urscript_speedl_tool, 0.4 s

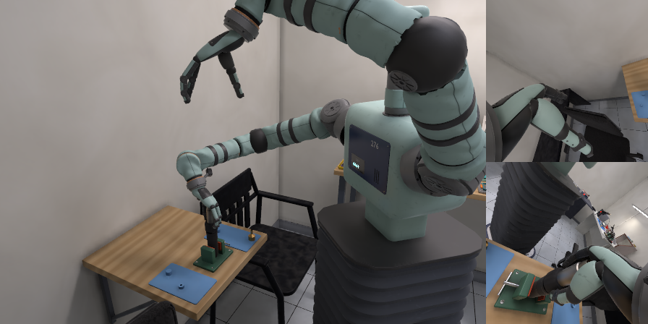R -122 572 944, -1 100 0, 61 0 -79, 46, tips 13 10 105, 20 68 105, 6 69 105. L -58 109 629, 0 100 0, 98 0 20, 81, tips 13 10 103, 18 -89 104, 3 -90 105. Base. Camera 722, -1 36 93, 100 3 0

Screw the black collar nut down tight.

speedl(in_tool([0.003, -0.002, -0.001, 0.00, 0.00, -2.09]), a=5) # right
rq_move(111) # right
set_thumb([0.000, 0.000, 0.000]) # right
set_index([0.000, 0.000, 0.000]) # right
set_middle([0.000, 0.000, 0.000]) # right
speedl(in_tool([-0.001, 0.000, 0.000, 0.00, 0.00, 0.00]), a=5) # left
rq_move(0) # left
set_thumb([0.000, 0.000, 0.000]) # left
set_index([0.000, 0.000, 0.000]) # left
set_middle([0.000, 0.000, 0.000]) # left
set_base([0.000, 0.000, 0.000])
